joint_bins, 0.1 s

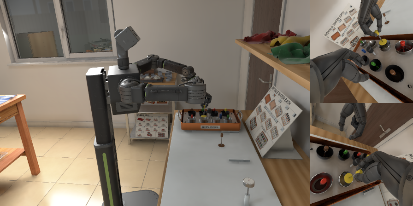R joints 90 24 -97 101 59 -58 54, 534 33 156, 0 0 -100, 83 55 0, 7, tips 13 29 104, 20 48 105, 5 50 105, -8 35 50, -18 34 45. L joints 99 54 -107 102 93 -42 -1, 550 179 162, 0 0 -100, -69 73 0, 28, tips 13 -19 105, 20 -60 106, 6 -60 106, -8 -34 55, -18 -32 49. Torso joints 752. Base. Camera 61 -1298 709, 11 93 -35, 99 -14 -6

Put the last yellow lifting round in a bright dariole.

126 129 126 129 124 133 131 0 128 128 128 128 128 128 128 128 128 128 128 128 128 128 128 128 128 128 128 128 128 128 90 128 128 128 128 128 128 128 128 128 128 128 128 128 128 128 128 128 128 128
